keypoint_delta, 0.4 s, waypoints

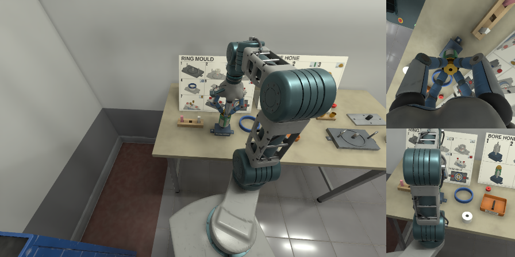R 153 499 527, 0 100 0, 20 0 98, 26, tips 0 -22 156, 22 0 156, 0 22 156, -22 0 155. Camera 653, 0 77 64, 100 0 0

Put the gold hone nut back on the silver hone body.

R501500501482500531518500469t500508496i481503490m501480489r518503491
